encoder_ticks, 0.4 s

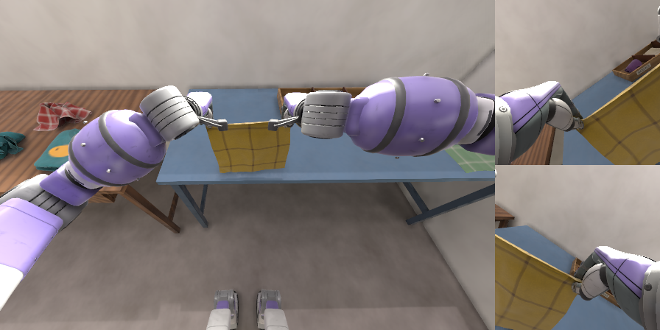R joints 100 48 -95 125 24 -78 88, 514 -115 273, 32 0 -95, 95 -1 32, 0, tips 16 45 122, 21 57 125, 5 54 124, -13 62 121. L joints 62 38 -50 125 14 -88 58, 516 112 274, 33 0 -94, -94 1 -33, 0, tips 13 -40 125, 17 -52 126, 4 -49 126, -13 -47 121. Torso joints 495. Base. Head 0 54. Camera 122 0 599, 59 0 -81, 0 -100 0
3185,2591,970,3476,2325,1164,3051,0,16,45,122,21,57,125,5,54,124,-13,62,121,2750,2482,1477,3474,2205,1051,2708,0,13,-40,125,17,-52,126,4,-49,126,-13,-47,121,495,0,0,2048,2048,2662

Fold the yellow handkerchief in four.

3123,2563,952,3391,2206,1225,3077,0,17,56,117,20,45,120,5,51,123,-13,62,121,2709,2471,1454,3391,2112,1171,2721,0,17,-65,116,20,-36,120,5,-43,122,-13,-47,121,495,0,0,2048,2047,2662
